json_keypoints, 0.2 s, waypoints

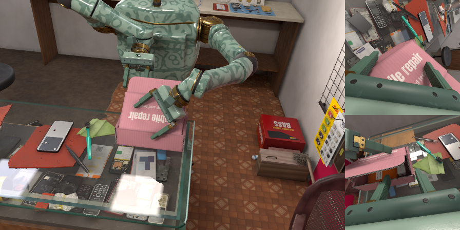R 534 -14 139, 81 1 -59, 1 -100 -1, 57. L 676 56 98, 10 -72 -69, -62 -59 52, 108. Base. Camera 1416 196 661, -81 -6 -58, -12 99 6
{"right": {"points": [436.8, -15.5, 209.5, 533.5, 24.9, 139.4, 534.1, -52.4, 138.3]}, "left": {"points": [663.8, 142.2, 180.3, 636.1, 18.4, 131.3, 715.3, 93.4, 64.3]}, "base": [0.0, 0.0, 0.000]}

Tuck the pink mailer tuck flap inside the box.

{"right": {"points": [419.9, 17.8, 234.3, 516.2, 62.9, 163.5, 517.2, -24.5, 163.2]}, "left": {"points": [663.4, 142.0, 179.5, 635.7, 18.5, 129.8, 715.2, 93.6, 63.5]}, "base": [0.1, 0.0, 0.000]}
